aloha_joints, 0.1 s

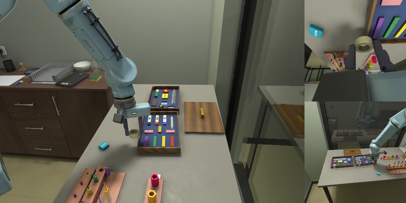R joints 15 48 -1 106 -30 37 -64, 523 -172 69, -12 -18 -98, 83 -55 0, 35. Torso joints 507. Camera 241 -637 486, 56 66 -50, 74 -67 -6
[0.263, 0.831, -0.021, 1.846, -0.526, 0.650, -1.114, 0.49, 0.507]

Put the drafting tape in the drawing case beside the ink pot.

[0.231, 0.892, 0.008, 1.684, -0.572, 0.764, -1.205, 0.36, 0.507]
